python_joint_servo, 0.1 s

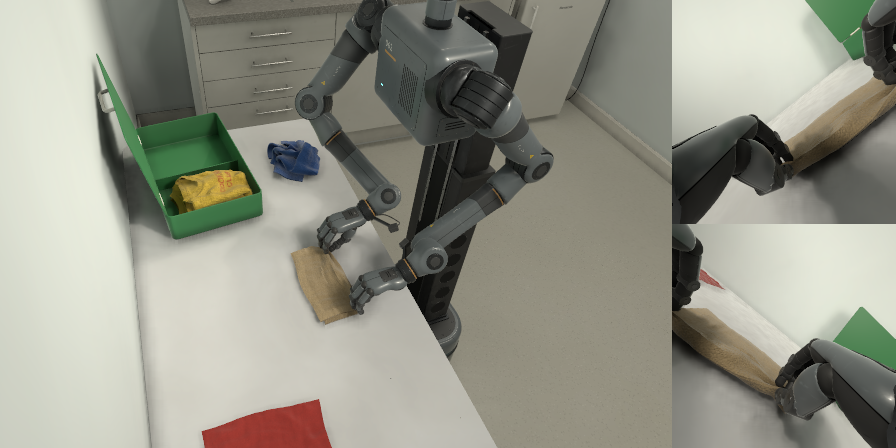R joints 41 11 -121 91 -21 -99 131, 318 72 30, 42 1 -91, 91 1 42, 0, tips 18 42 121, 25 60 124, 6 58 124, -13 55 121. L joints -51 6 -11 108 -27 5 28, 315 272 29, 43 0 -90, -90 0 -43, 0, tips 18 -42 121, 25 -59 125, 6 -58 124, -13 -53 121. Torso joints 747. Base. Camera 724 977 1106, -30 -65 -70, -93 38 5
right.servo_j([0.710, 0.197, -2.111, 1.588, -0.363, -1.734, 2.291])
right.gripper.move(0.000)
right.move_thumb(0.018, 0.042, 0.121)
right.move_index(0.025, 0.060, 0.124)
right.move_middle(0.006, 0.058, 0.124)
right.move_ring(-0.013, 0.055, 0.121)
left.servo_j([-0.897, 0.103, -0.192, 1.887, -0.477, 0.084, 0.487])
left.gripper.move(0.000)
left.move_thumb(0.018, -0.042, 0.121)
left.move_index(0.025, -0.059, 0.125)
left.move_middle(0.006, -0.058, 0.124)
left.move_ring(-0.013, -0.053, 0.121)
torso.move(0.747)
base.move(0.000, 0.000, 0.000)

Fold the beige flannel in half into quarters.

right.servo_j([0.676, 0.219, -2.076, 1.600, -0.396, -1.717, 2.253])
right.move_thumb(0.018, 0.042, 0.120)
right.move_index(0.024, 0.056, 0.123)
right.move_middle(0.006, 0.058, 0.123)
right.move_ring(-0.013, 0.058, 0.121)
left.servo_j([-0.903, 0.122, -0.201, 1.904, -0.478, 0.052, 0.499])
left.move_index(0.024, -0.055, 0.123)
left.move_middle(0.006, -0.058, 0.123)
left.move_ring(-0.014, -0.057, 0.121)
